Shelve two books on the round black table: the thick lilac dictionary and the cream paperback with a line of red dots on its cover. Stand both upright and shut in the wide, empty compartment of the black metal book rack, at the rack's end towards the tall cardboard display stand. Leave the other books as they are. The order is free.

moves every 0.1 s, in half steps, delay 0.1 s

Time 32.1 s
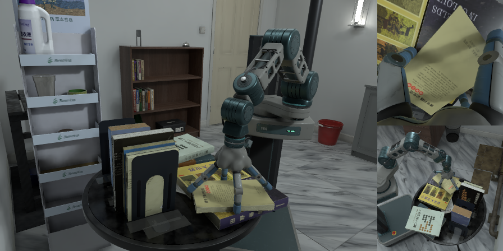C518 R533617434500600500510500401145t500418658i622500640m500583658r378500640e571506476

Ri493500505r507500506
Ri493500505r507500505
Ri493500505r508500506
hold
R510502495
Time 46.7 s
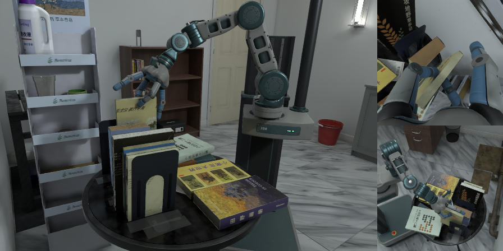C518 R453561489449578463446505584011t500483655i597500656m500513653r402500655e551484516

R463548480
R475546488
R486540493
R494530496
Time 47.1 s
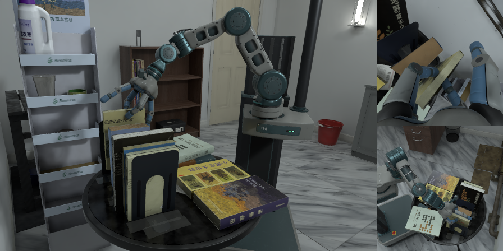C518 R444571484450578463445505584011t500483655i597500656m500513653r402500655e540489515

R498522500
R502512502
R502504502
hold
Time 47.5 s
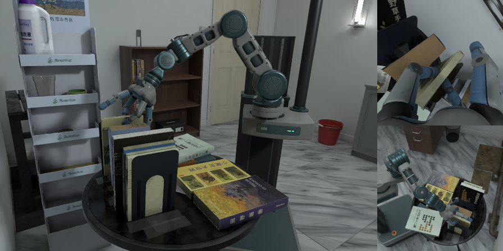C518 R443576483449577462445504583011t500482655i597500656m500513652r402500655e537491515

hold
Rt500511495m500483489
R502502502t500501500m500500501
Rt500498500m500502500
R502502504
hold
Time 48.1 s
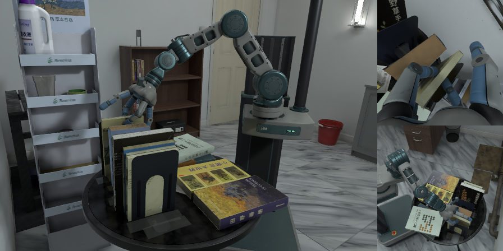C518 R443576483449577463445504584015t500480656i597500656m500514653r402500655e538491515

Ri502500499r498500499
R500500504m500502501
Rm500503501
R502494502t500502499m500503502
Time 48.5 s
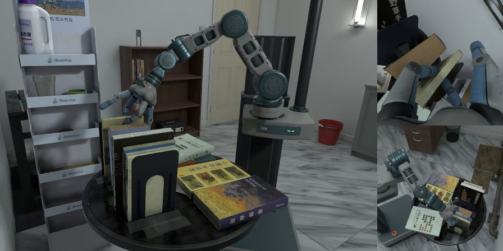C518 R443576484449577463445504584015t500479656i598500656m500513652r401500655e538491515

R502488502m500504502
R504482502t500502499
R504480502m500501500
R500488506508506503500t500500501m500499499
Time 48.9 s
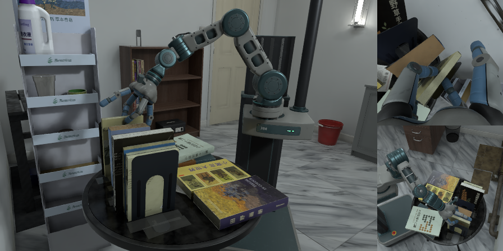C518 R444574484449577463446504584018t500480655i599500655m500517654r401500655e539490515

R495496514517510509500t500499500m500498499
R493500514521512513500
R493498518521512513500
R505482516515508509500
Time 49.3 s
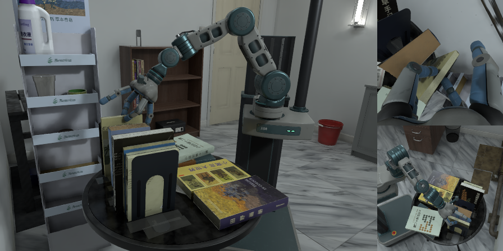C518 R442573487442577475452492587017t500480655i599500655m500516653r401500655e543489512

R521466515
R531450518i502500499r498500499
R535440518t500492502i513500492m500511503r488500494
R539432519t500479502i516500490m500525504r486500492
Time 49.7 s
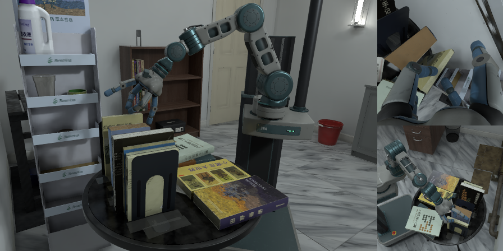C518 R447565491439577480454486588018t500479655i600500655m500516653r400500654e550486511

R543426521t500470502i517500489m500536504r483500489
R546424525t500475501i514500490r487500490
R546424523t500486500i510500492m500517500r490500492
R546424523r494500495
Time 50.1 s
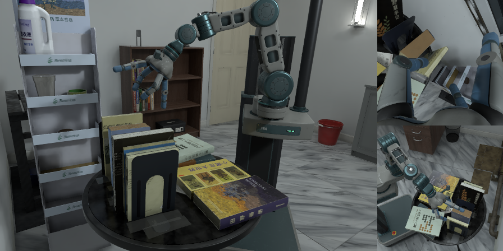C518 R456549496439576480454486588082t500448658i620500642m500549658r381500643e563481513

R542430523i503500497m500503500
R527456516r498500498
hold
R500498500
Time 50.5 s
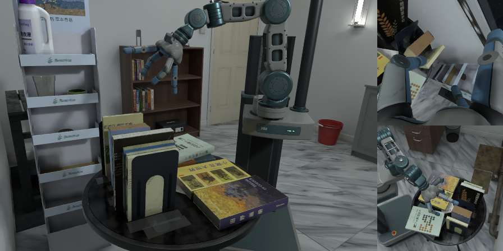C518 R463538500439576480454486588089t500446658i624500639m500554657r376500638e574478514

hold
hold
hold
hold
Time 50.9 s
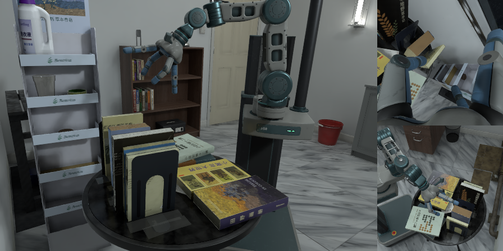C518 R463538500439577480454486588089t500446658i624500639m500554657r376500638e574478514

hold
hold
hold
hold
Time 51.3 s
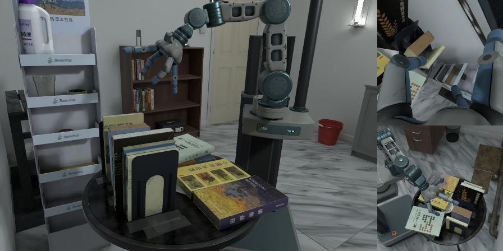C518 R463538500439577480454486588089t500446658i624500639m500554657r376500638e574478514

hold
hold
hold
hold
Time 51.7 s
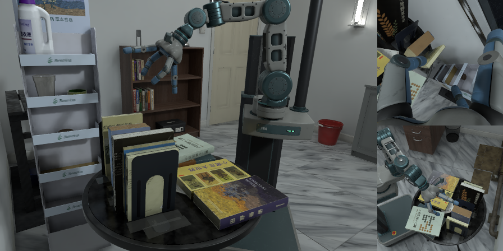C518 R463538500439577480454486588089t500446658i624500639m500554657r376500638e574478514

hold
hold
hold
hold
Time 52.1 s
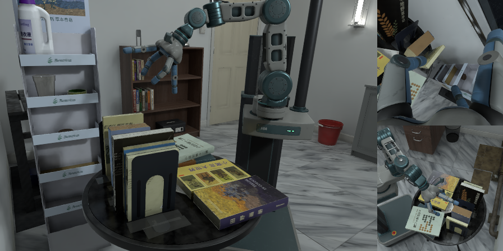C518 R463538500439577480454486588089t500446658i624500639m500554657r376500638e574478514

hold
hold
hold
hold
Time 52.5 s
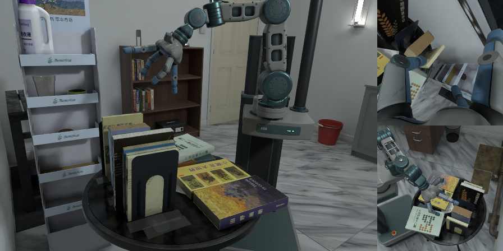C518 R463538500439577480454486588089t500446658i624500639m500554657r376500638e574478514

hold
hold
hold
hold
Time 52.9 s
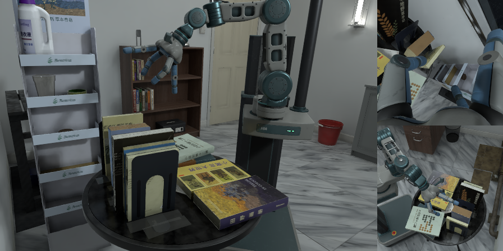C518 R463538500439577480454486588089t500446658i624500639m500554657r376500638e574478514

hold
hold
hold
hold
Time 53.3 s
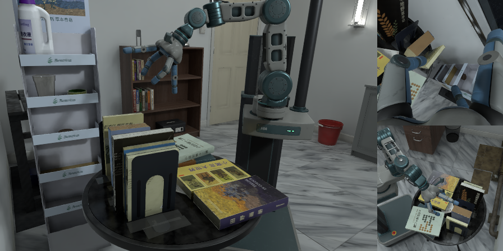C518 R463538500439577480454486588089t500446658i624500639m500554657r376500638e574478514

done
